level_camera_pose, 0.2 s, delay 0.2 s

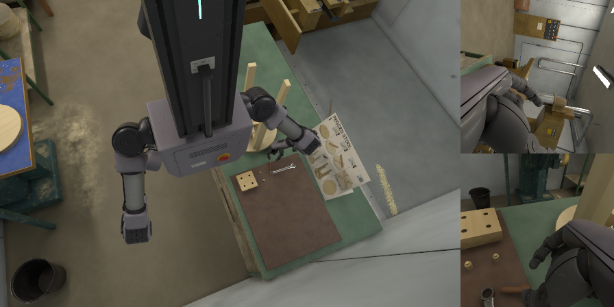R 336 1470 617, -11 88 -46, -93 7 35, 16, tips 15 25 125, 22 68 125, 5 44 74, -11 40 66, -27 38 59. L -250 1048 642, 49 -61 62, 45 -43 -78, 40, tips 15 -9 125, 24 -84 126, 5 -43 74, -11 -40 66, -27 -37 59. Base. Camera 2409, 5 92 40, 100 -5 0
R584868404489588454407507535016t500500500i500500500m500500500r500500500l500500500 L438762411549439562545457422040t500500500i500500500m500500500r500500500l500500500 B500500500

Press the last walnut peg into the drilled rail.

R583872403489588454406506533016t500501500r500500501 Lr500500499
